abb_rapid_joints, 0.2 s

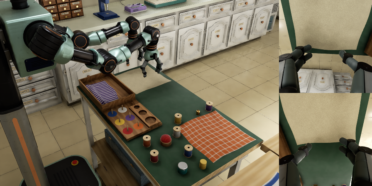R joints 49 -15 55 -10 -104 9, 635 -99 86, 0 0 -100, 100 -1 0, 70, tips 0 -44 146, 12 43 147, -12 43 147. L joints 49 -16 53 -10 -103 9, 637 95 85, 0 0 -100, -100 0 0, 69, tips 0 44 145, 12 -43 146, -12 -42 147. Torso joints 724. Base. Camera -116 -1172 827, 44 70 -56, 84 -54 -2
T_ROB_R: MoveAbsJ [48.7,-15.2,55.0,-10.2,-104.0,9.3], vmax, fine, tool0;
T_ROB_R: g_MoveTo 69.6;
T_ROB_R: Set_thumb [0.0,-43.9,145.9];
T_ROB_R: Set_index [11.5,42.8,147.1];
T_ROB_R: Set_middle [-11.5,42.9,146.9];
T_ROB_L: MoveAbsJ [49.4,-15.6,53.5,-10.4,-103.3,9.4], vmax, fine, tool0;
T_ROB_L: g_MoveTo 69.3;
T_ROB_L: Set_thumb [0.0,43.8,145.2];
T_ROB_L: Set_index [11.5,-42.9,146.5];
T_ROB_L: Set_middle [-11.5,-42.3,146.8];
Set_torso [724.3];
Set_base [0.0,0.0,0.0];

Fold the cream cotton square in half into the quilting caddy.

T_ROB_R: MoveAbsJ [47.4,-15.2,54.9,-10.4,-102.6,9.3], vmax, fine, tool0;
T_ROB_R: g_MoveTo 70.2;
T_ROB_R: Set_thumb [0.0,-44.2,145.9];
T_ROB_R: Set_index [11.5,43.2,147.1];
T_ROB_R: Set_middle [-11.5,43.2,146.9];
T_ROB_L: MoveAbsJ [48.5,-15.5,52.6,-10.5,-101.5,9.5], vmax, fine, tool0;
T_ROB_L: g_MoveTo 69.6;
T_ROB_L: Set_thumb [0.0,43.8,145.1];
T_ROB_L: Set_middle [-11.5,-42.7,146.8];
Set_base [-0.2,-0.2,0.0];
